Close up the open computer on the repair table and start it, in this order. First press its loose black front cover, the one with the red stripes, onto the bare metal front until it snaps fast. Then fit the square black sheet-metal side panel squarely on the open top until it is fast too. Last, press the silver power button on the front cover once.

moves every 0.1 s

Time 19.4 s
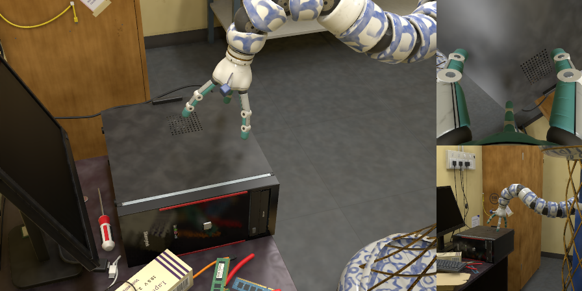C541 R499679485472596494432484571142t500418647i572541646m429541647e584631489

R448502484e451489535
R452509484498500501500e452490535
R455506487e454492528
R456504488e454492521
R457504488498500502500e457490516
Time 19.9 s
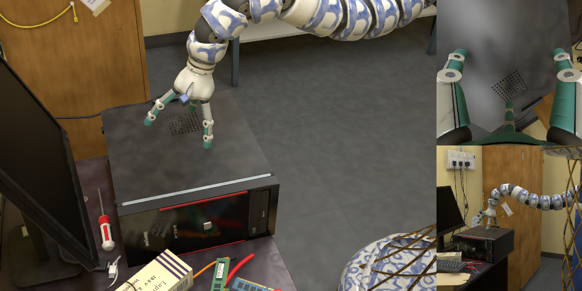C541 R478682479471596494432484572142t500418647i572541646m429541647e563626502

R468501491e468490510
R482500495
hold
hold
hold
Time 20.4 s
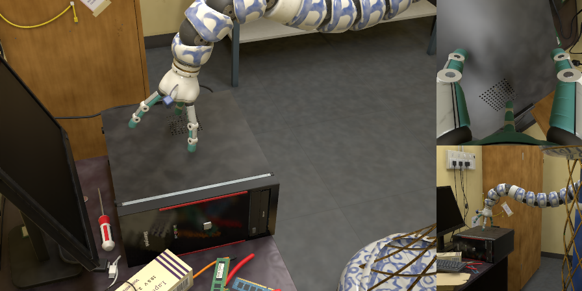C541 R472683478470595492432484572142t500418647i572541646m429541647e555624504

R501500500
hold
R501500500
R501506500
R501513500
R502518499
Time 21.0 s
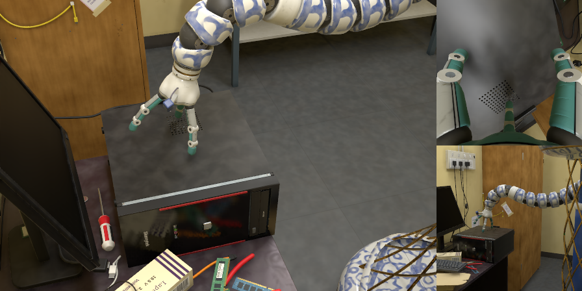C541 R472685478470595492432484572142t500418647i572541646m429541647e555625505

R502517498
R502512497
R502511496
R502510495m500498500
R502510493
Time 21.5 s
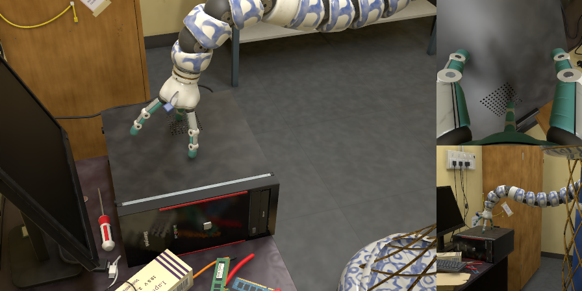C541 R472687477472596492432486572142t500420647i572541646m429544646e554624506

R502510492m499496501
R503510490t500497499m499495501
R503510489t500495499m500493502
R503510488
R503510487t500492498m501491502
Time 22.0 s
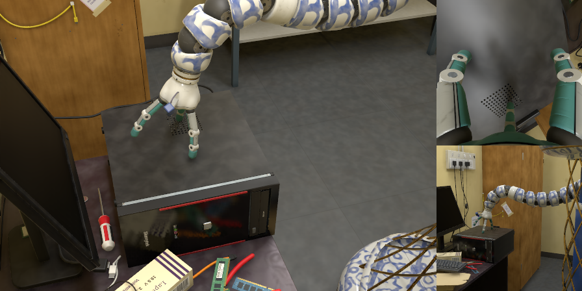C541 R473687476473596491431487571142t500423648i572541646m427545645e554624506

R503510487m501491502
R504510486t500491497m502490503
R504510486m504490503
Rt500492496m505489504
R503511490m507488504
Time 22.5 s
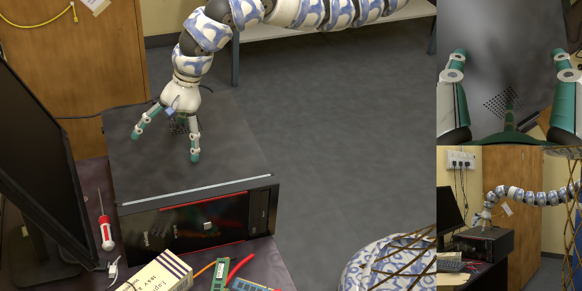C541 R473687474473596491431487571142t500417646i572541646m424544644e554624504

R502511494t500494497m508488505
R502510497m509487505
R502505497m510487505
R502497497m511487505
R502486496t500497499m511487505
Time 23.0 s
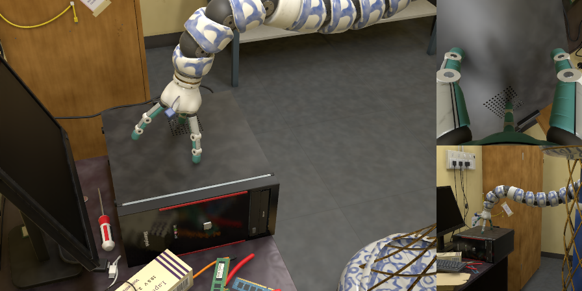C541 R473687474472596493432485571142t500413644i572541646m427540646e554624503

R501475496t500500501m511488505
R500474498t500504502m504498502
Rt500505502m496507498
Rm494509497
Rm495508497
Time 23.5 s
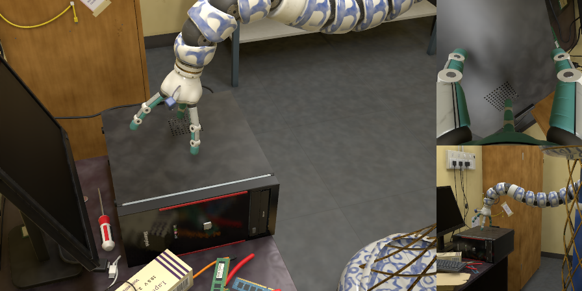C541 R473680473470595492432484572142t500417647i572541646m431538648e556622501

R501499500t500501500
hold
R498499507m499501500
R492500525500500501500
R486501543
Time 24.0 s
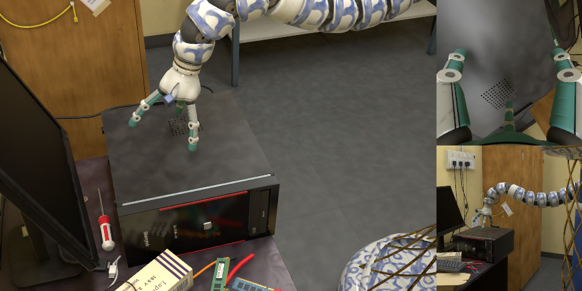C541 R472680477469595492432484572142t500418647i572541646m429541647e556623503

R482502555500500502500
R481502557499500502500
R481502557499500502500
R484504549
R490510531500500501500
